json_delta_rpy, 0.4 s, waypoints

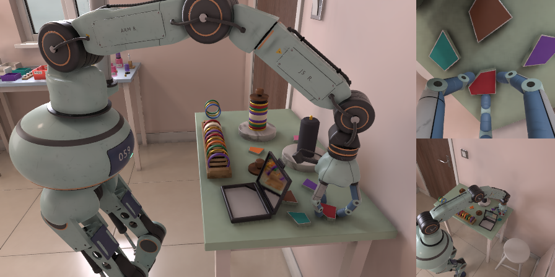R 636 -67 15, -3 -1 -100, 72 69 -3, 42, tips 0 -29 147, 25 14 147, -25 15 146. Base. Camera 480 -665 494, -20 86 -46, 98 22 -2

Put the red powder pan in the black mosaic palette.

{"arm": {"position": {"x": -0.1, "y": 0.0, "z": -0.3}, "grip": 0.16, "thumb": {"thumb_x": 0.0, "thumb_y": 6.6, "thumb_z": -1.5}, "index": {"index_x": -8.3, "index_y": -4.7, "index_z": -2.5}, "middle": {"middle_x": 7.3, "middle_y": -4.9, "middle_z": -1.5}}, "base": {"forward": -0.3, "left": 0.1, "turn_left": 0.0}}
